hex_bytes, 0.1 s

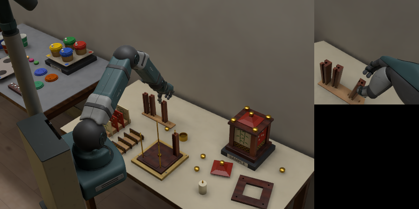R -45 1201 1699, -20 96 20, 70 0 72, 37, tips 15 21 125, 24 73 126, 6 73 126. Base. Camera 1361, -4 59 81, 100 7 0

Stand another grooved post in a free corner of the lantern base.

7E08008718008008009CB800800800800800800800800800800800800
